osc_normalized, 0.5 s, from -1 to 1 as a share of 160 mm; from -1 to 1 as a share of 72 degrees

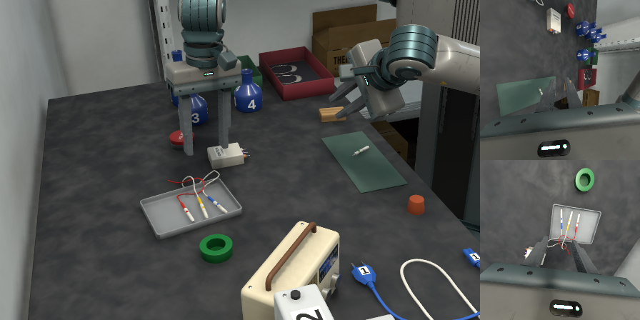R 796 -227 917, 7 -4 -100, 86 -51 8, 60. L 586 -52 947, -36 -66 -66, -32 -59 75, 24. Camera 1548 442 1488, -67 -53 -52, -58 81 -7

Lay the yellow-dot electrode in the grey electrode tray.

[-0.002, -0.002, 0.000, 0.000, 0.000, 0.000, 0.06, 0.000, -0.001, 0.000, 0.000, 0.000, 0.000, 0.63]
